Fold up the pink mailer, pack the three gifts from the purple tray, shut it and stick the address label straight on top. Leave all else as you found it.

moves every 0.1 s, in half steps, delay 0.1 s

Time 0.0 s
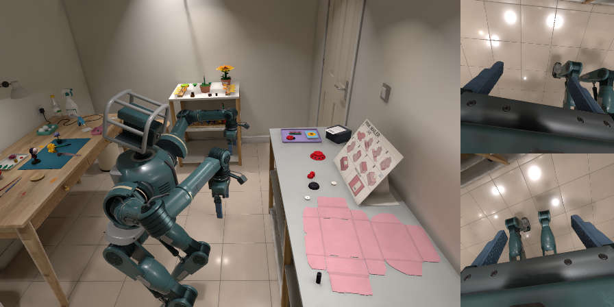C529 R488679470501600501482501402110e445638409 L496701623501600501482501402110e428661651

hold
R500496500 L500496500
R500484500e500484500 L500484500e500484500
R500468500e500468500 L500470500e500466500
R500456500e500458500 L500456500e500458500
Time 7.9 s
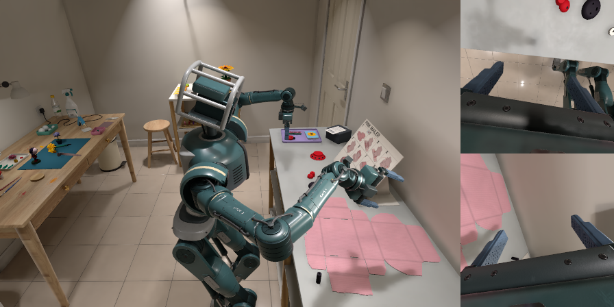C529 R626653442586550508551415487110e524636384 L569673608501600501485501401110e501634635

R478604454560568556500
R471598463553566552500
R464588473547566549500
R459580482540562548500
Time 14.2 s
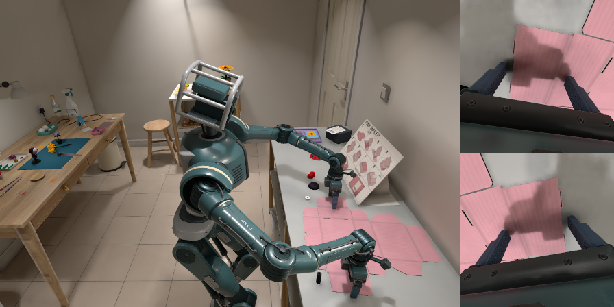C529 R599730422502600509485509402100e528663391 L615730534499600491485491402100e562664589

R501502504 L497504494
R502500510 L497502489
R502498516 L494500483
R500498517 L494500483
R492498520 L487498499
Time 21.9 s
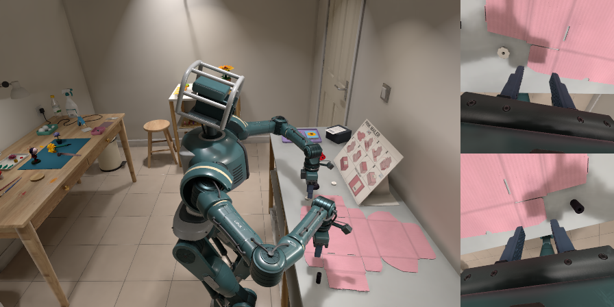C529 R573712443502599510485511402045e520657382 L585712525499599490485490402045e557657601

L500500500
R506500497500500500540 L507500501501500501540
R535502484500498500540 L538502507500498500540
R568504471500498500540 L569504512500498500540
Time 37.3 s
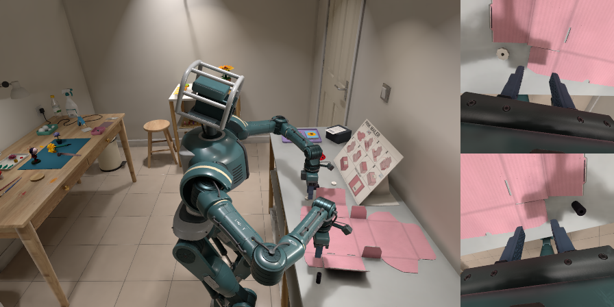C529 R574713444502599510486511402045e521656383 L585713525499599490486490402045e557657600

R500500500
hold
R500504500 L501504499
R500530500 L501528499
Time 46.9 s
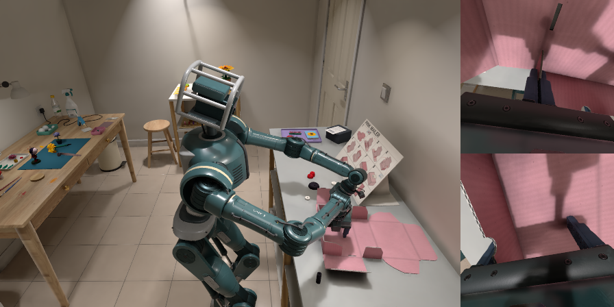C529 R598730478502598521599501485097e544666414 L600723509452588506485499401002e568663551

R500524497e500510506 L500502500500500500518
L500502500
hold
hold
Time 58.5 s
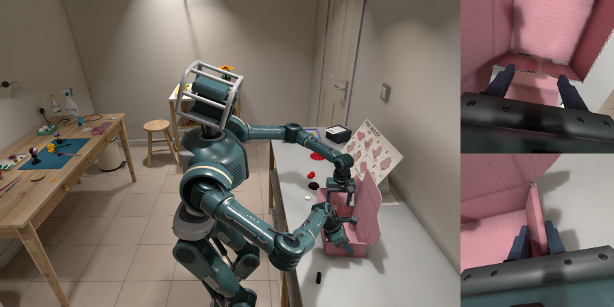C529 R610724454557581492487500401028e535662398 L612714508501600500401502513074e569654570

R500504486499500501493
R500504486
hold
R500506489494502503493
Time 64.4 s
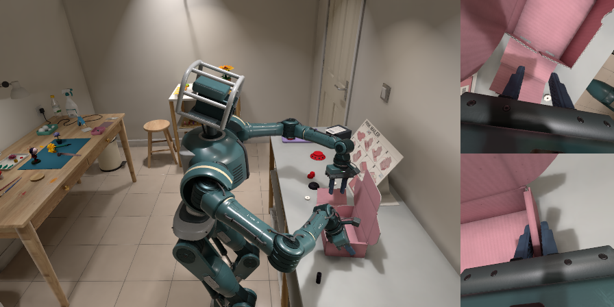C529 R610724451557582493488499401014e534662397 L611703517492598484403489480038e567653581

L498502551478446517466
L500506551476446516500
L503510551476446516500
L509514551478446517500
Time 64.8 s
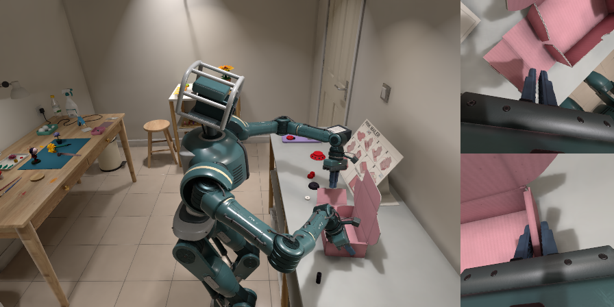C529 R610724451557582493488500401014e534662397 L611704528492593464420472447002e560656596

L512518548478446517500
L513520547478446517500
L512518548476448516500
L513518549476448516500
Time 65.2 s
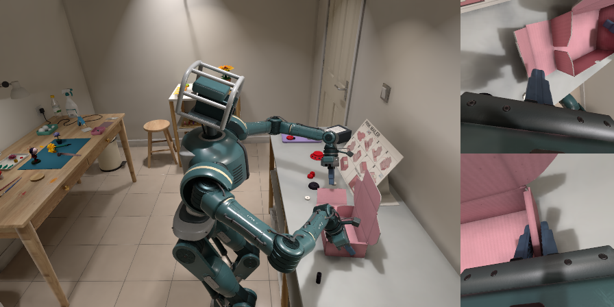C529 R610724451557582493488500401014e534662397 L613708539499584446451452427000e552660607

L512524545479450516500e461506537
L506548520483470511500
L500566489487490504500
L495544456
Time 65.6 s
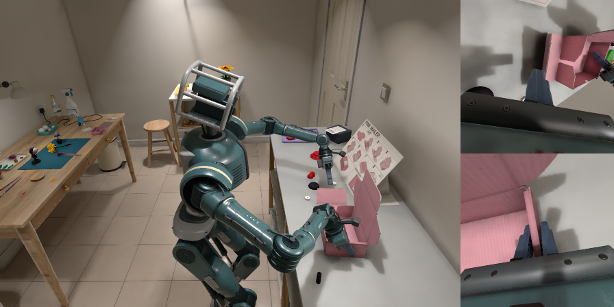C529 R610724451557582493488499401014e534662397 L615716546508576435478438425000e544663614

L492506439
L491498441
L493512453500502500514
L495526470
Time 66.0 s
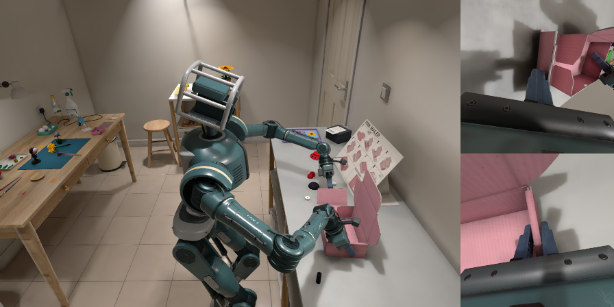C529 R610724451557582493488499401014e534662397 L614719534508575434478437426000e546667610

L496530479500500500528
L496510482500500500500
L496486479497502500526
L494476475492502500500
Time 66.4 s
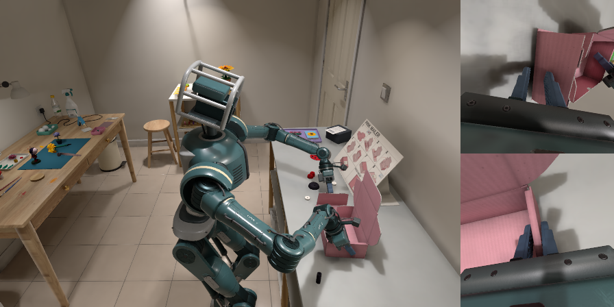C529 R610724451557582493488499401015e534662396 L613722530508575434478437426030e547669608

L494478472487502502511
L493478468489502503500e507498493
L494476460492502503497
L494474452497500500500
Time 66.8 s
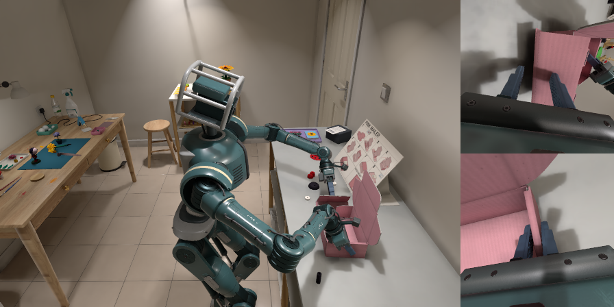C529 R610724451557582493488500401015e534662396 L611717523506569428477431431045e548669607

L494478446507498499497
L492482442520496497500
L492492445532494495500
L494510455541492495500
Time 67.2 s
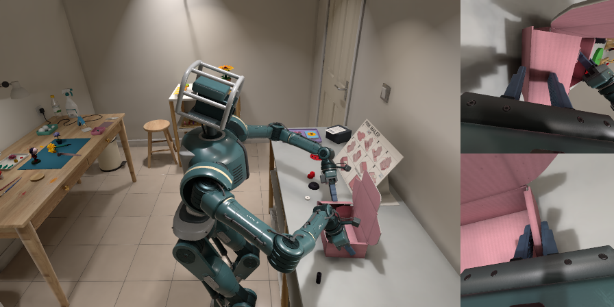C529 R610724451557582493488500401015e534662396 L610713511508575435478437425039e553667602

L500526466544490493500
L507538476542490485500
L515542481538490478500e531486443
L523540491535488467500e522488455
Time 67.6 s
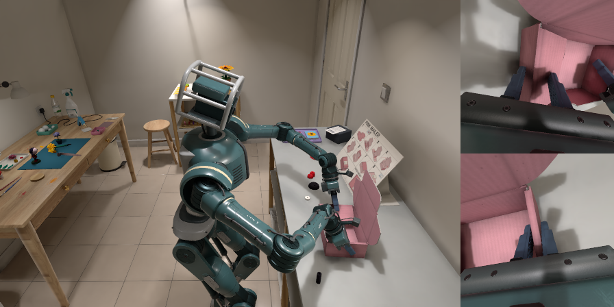C529 R610724451557582493488500401014e534662397 L610718504519590461480465409039e561662591

L525536497532486459500
L525530500528484454500
L523522503522484455493
L516516504515488470500
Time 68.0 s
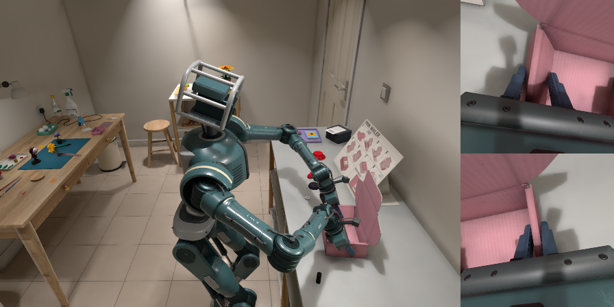C529 R610724451557582493488500401014e534662397 L616724503549586485484492402038e565661582

L506510506508494489490
L503504508503496500490
L502500510499498501490
L503498511496500501490
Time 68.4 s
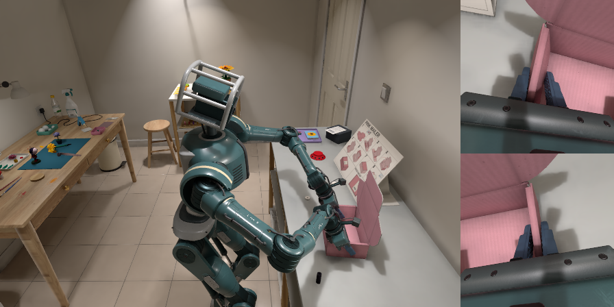C529 R610724451557582492488499401015e534662397 L617725504557582492488498401025e566662579

L502500510493500501490
L501500507494498503490
L500498503497498503491
L500498500500500500492
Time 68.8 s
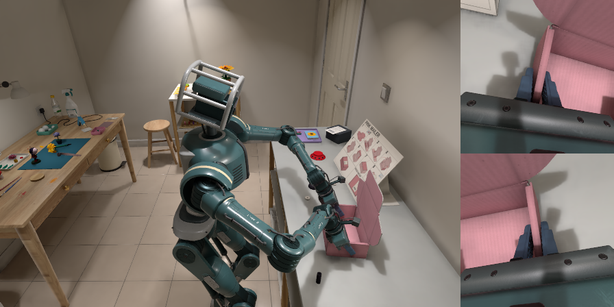C529 R610724451557582493488499401014e534662397 L617724506556582487488493401015e565663582

L500498500500500500493
L500498500500500500494
L500498500500500500494
L500500497499500499495
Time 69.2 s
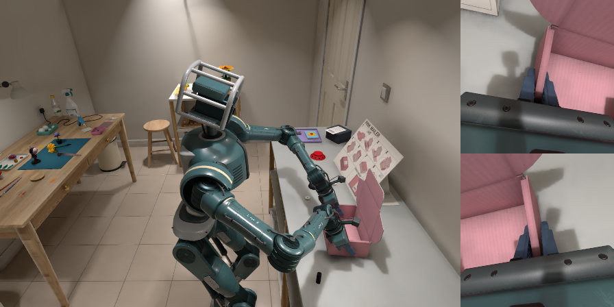C529 R610724451557582493488499401014e534662397 L617724506556582488488494401010e565662583

L500500497497500500495
L499498499497500500495
hold
L501500499499500501507
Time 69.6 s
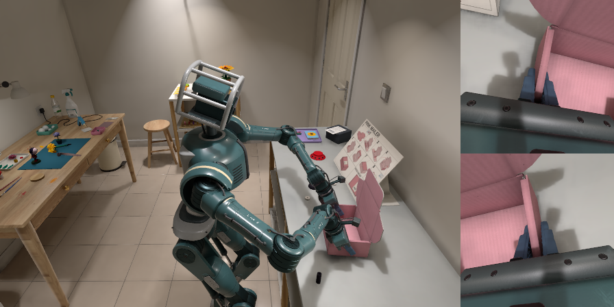C529 R610724451557582492488499401015e534662397 L617724506557582488488494401009e565663582

L503506497506500500500
L503512497513500498500
L501522499
L500532500
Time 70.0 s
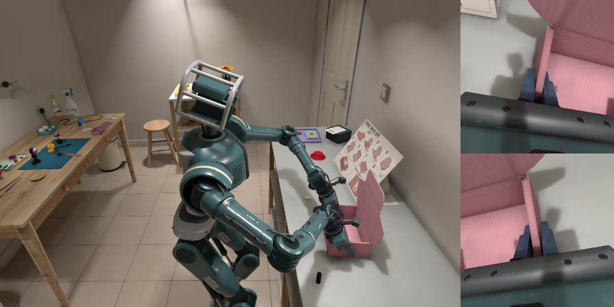C529 R610724451557582492488499401015e534662397 L618724506557582492487499401009e565662580

L499540501501498501507e500512489
L499544501
L500540500
L500544500
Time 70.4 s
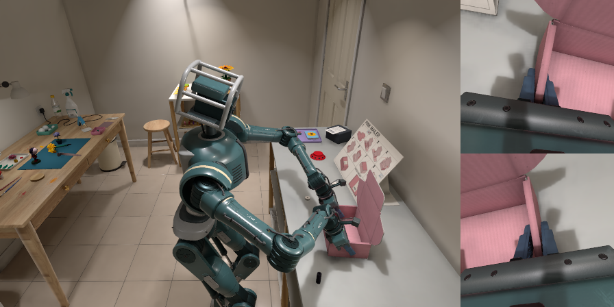C529 R610724451557582492488499401015e534662397 L618727506557582492488499401010e566663579

L500544500
hold
hold
hold
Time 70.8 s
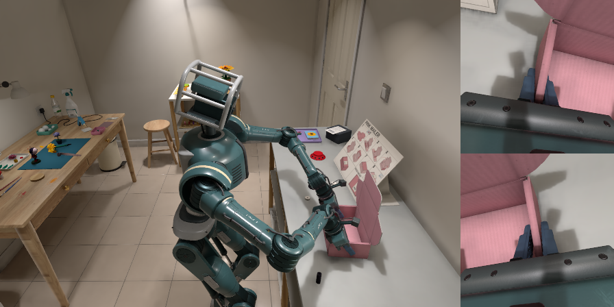C529 R610724451557582492488499401015e534662397 L617727506556583493488499401009e566663579

L501538501
R503500503500500500509 L501532501500500497510
L501524501
L501512501500500497514
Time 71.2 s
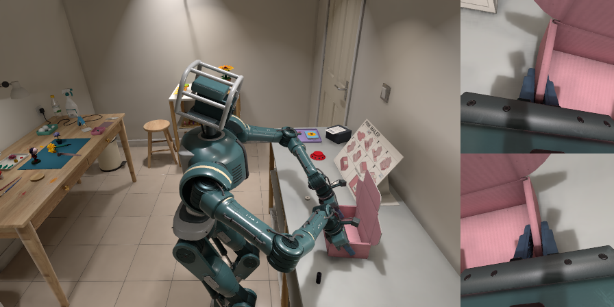C529 R610724451557582492487499401019e534662397 L617727505556583492488499401015e566663579

L503496503
L503482503
L501482501
hold
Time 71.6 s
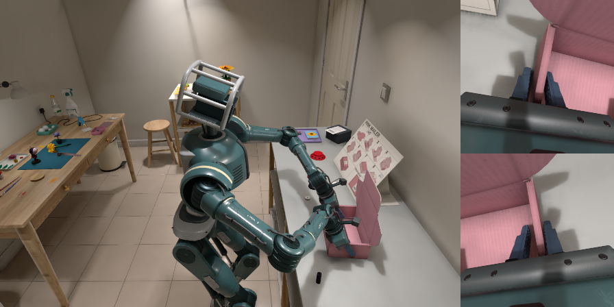C529 R610724451557582492488499401024e534662397 L618725506556582493488499401024e566663579

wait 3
R500502500
L500500500
L499498501
R499500501
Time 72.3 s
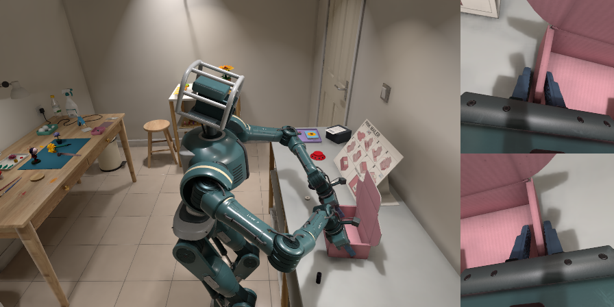C529 R610724451557582492488499401024e534662397 L617725506557582493488500401024e566662580

hold
hold
hold
R493474496503500520500 L494474500504500518500
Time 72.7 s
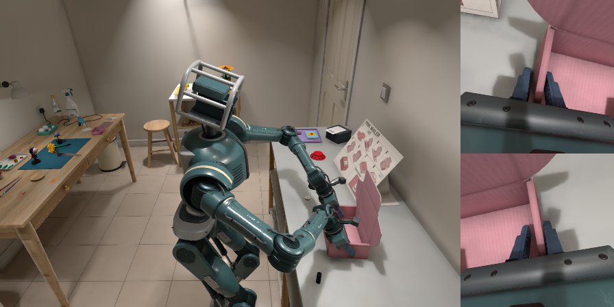C529 R610724451557582492488499401024e534662397 L617724506557582493488500401024e565662580

R486446494505502538500 L487446499507500538500
R484428496506502545500 L484428499506502545500e515448481
R483430497505498547521 L483432500506502548500e515450473
R489428497502484552500 L489440506509500556500
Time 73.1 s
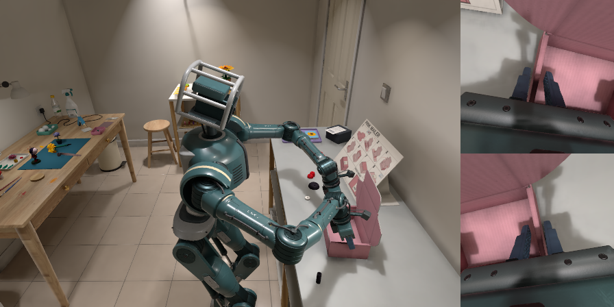C529 R607713450533594495487499401024e537655398 L615713506534594496487500401024e568655578

R490430499502468552500 L490452516508498561500
R473442493500454540500 L481464545502484541500
R446456486497444523500 L470472577502468516500
R425468479499436510500 L463478595501462501500
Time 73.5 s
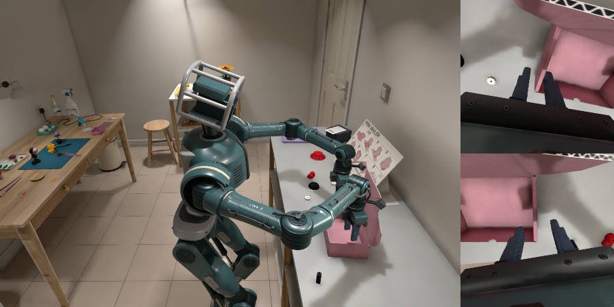C529 R602699449502600500514499401045e542647403 L611703513500600500495500400024e569649573

R415476475500432503500e454480438 L463482598500464500500
R411480474500432500500 L466486598500464500500
R409480475500432500500 L466486598500464500500e454488590
R408482474500432500500 L464486596501464501500
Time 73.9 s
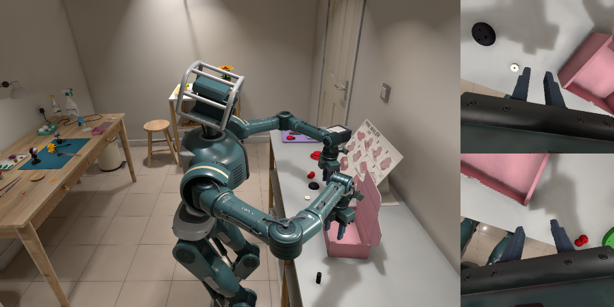C529 R584693444501600500560499420045e533643392 L603699534501600500523500403024e562648593

R408482474499432501500 L465484595501464501500
R409482475500432503500 L465484595501464501500
R409480475501432501500 L464484596499464501500
R409480475500432500500 L465484595500464500500
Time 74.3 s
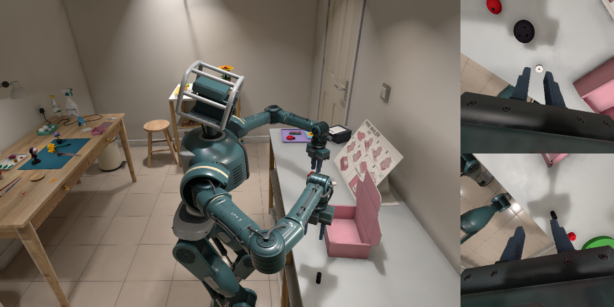C529 R565689439500600500591500459045e520642381 L596696555500600500548500412024e551646611

R408480474500432500500 L465484595501466501540
R409482475501434501500 L465484595501466501540
R416482477500438503500 L465484595500464500540
R446488486499460501500 L465484595500464500540
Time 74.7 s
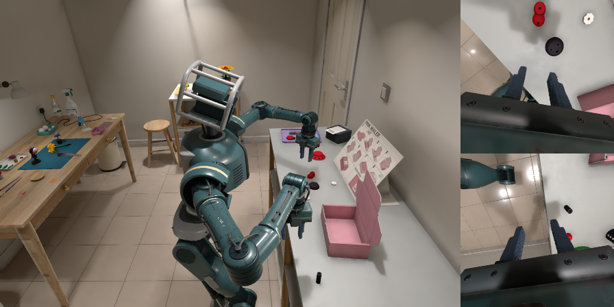C529 R545685433501600500600499508045e504642373 L588692576500600500569500428042e535645624

L467484596500464500540
R500502500500498500500 L467486596501464501540
L465484595501466501540
L465482595500466500537
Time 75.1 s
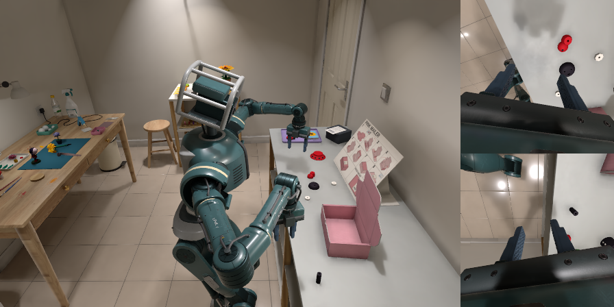C529 R541684432501600500598499520045e499641371 L580689597500600500586500449078e518644632

L467484596500464500500
L467486596500464500500
L468486589501466501500
L479490555501480501500
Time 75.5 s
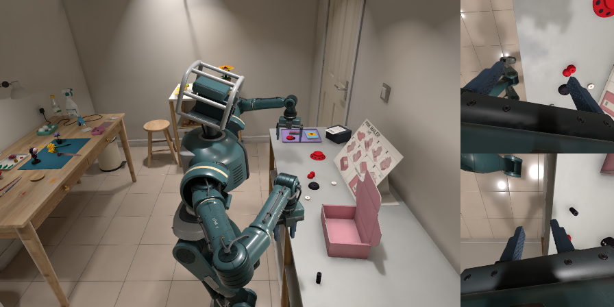C529 R541684432501600500598500520045e499642371 L573685617500600500596499474110e503642635

L493496518
L501500501500500500500
hold
hold
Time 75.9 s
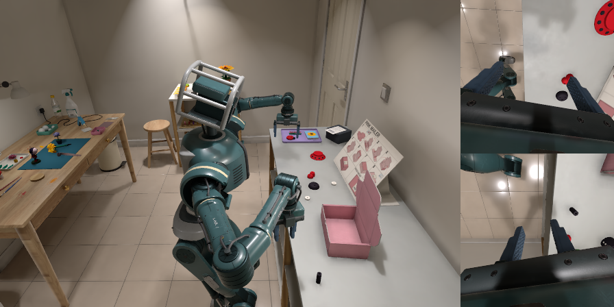C529 R541684432501600500598500520045e499642371 L571684622500600500598500479110e499642636

hold
R500498500
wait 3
B499501500
B499503499
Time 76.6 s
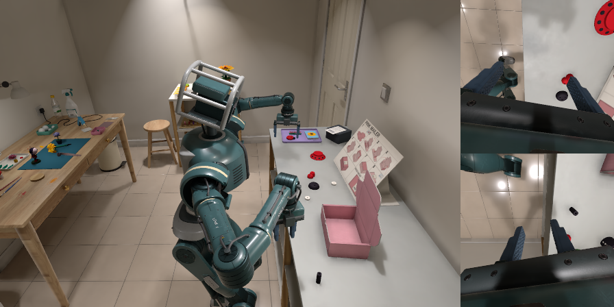C529 R541684432501600500598499520045e499641371 L571684622500600500598500479110e499642636

B498506498
B497509496
B496512495
B495515494
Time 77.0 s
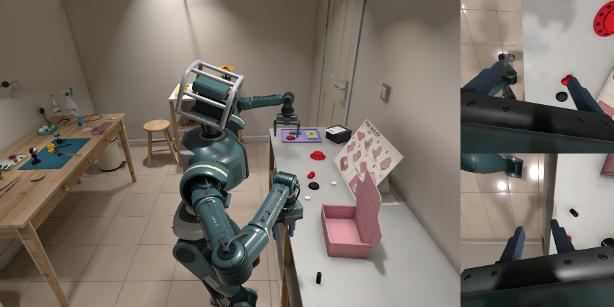C529 R540684434501600500598499519045e497641373 L572684624500600500598500479110e499642638

B495518493
B494521492
B493524490
B492527489
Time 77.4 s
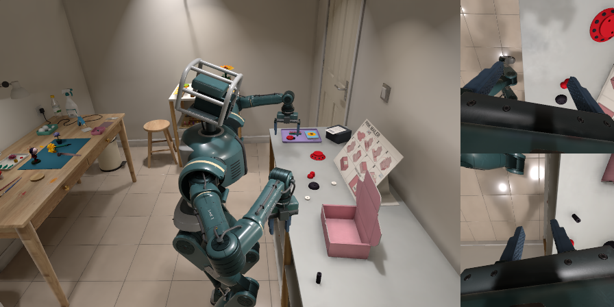C529 R537684441501600500599499517045e494641380 L573684630500600500597500477110e501642645

B491529489
B491531488
B491532487
B490534487
